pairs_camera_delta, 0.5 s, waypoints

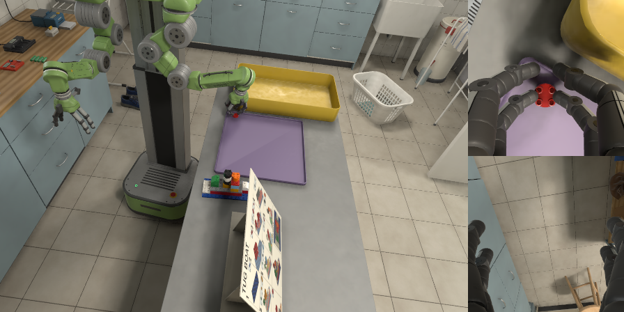R -682 -133 1364, -8 69 71, 97 23 -11, 126, tips 18 -74 147, 18 74 147, -18 74 147, -18 -74 147. L 3 -235 1637, -18 47 86, 92 -22 31, 13, tips 18 14 146, 18 -14 146, -18 -17 148, -18 16 148. Base. Camera 1044, 8 -70 -71

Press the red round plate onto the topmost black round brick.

R: position x=+0 y=+1 z=+0 | L: position x=+2 y=+42 z=-93 rotation rx=-12.2 ry=+5.7 rz=+0.2 grip=+1 thumb thumb_x=+0 thumb_y=+0 thumb_z=+0 index index_x=+0 index_y=+0 index_z=+0 middle middle_x=+0 middle_y=+8 middle_z=-3 ring ring_x=+0 ring_y=-8 ring_z=-3 | base forward=-1 left=+0 turn_left=+0.0
